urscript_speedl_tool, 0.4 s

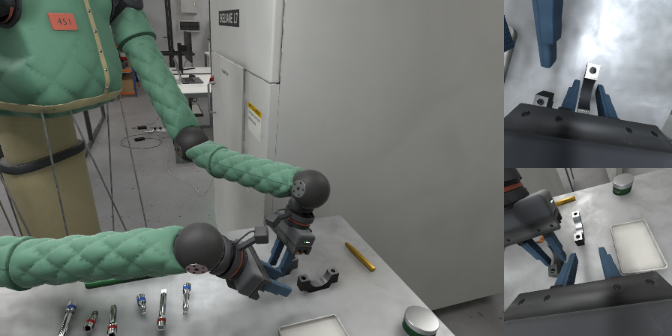R 71 494 501, 74 62 26, 32 0 -95, 40. L 74 533 593, -31 94 -14, -41 0 91, 30. Camera 1412, 1 42 91, 100 -3 0

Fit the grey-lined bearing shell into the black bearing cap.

speedl(in_tool([0.000, 0.000, 0.000, 0.00, 0.00, 0.00]), a=5) # right
rq_move(162) # right
speedl(in_tool([-0.005, 0.000, 0.000, 0.00, 0.00, 0.00]), a=5) # left
rq_move(185) # left
